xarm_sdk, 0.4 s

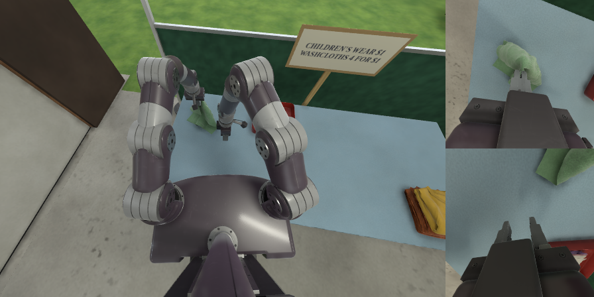R 427 -31 100, 1 0 -100, 100 -6 1, 41. L 608 117 158, 26 -3 -97, -10 -100 1, 2. Base. Camera 2 -2 838, 42 -1 -91, -3 -100 0
right.set_servo_cartesian([427.0, -31.4, 100.0, 179.4, 0.0, 86.3])
right.set_gripper_position(371)
left.set_servo_cartesian([607.9, 117.0, 157.7, 179.6, -15.1, -5.5])
left.set_gripper_position(20)
base.move(0.0, 0.0, 0.0)

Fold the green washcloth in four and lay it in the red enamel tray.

right.set_servo_cartesian([426.8, -31.1, 95.6, 179.1, 0.0, 83.0])
left.set_servo_cartesian([636.7, 114.5, 107.6, 179.6, -17.5, -5.5])
left.set_gripper_position(0)
base.move(0.0, -0.1, 0.0)
